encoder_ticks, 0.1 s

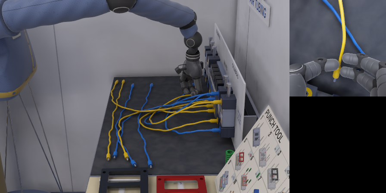R joints 104 12 -122 79 -59 20 43, 888 17 31, 0 9 -100, -44 89 7, 3, tips 0 -9 160, 15 18 160, -15 15 161. Torso joints 648. Base. Camera 774 -1792 821, -5 91 -40, 100 4 -3
3236,2180,661,2945,1375,2281,2540,3,0,-9,160,15,18,160,-15,15,161,648,0,0,2048

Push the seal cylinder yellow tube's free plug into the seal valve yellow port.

3243,2182,666,2946,1367,2287,2538,0,0,-7,157,15,14,158,-15,11,159,648,0,0,2048
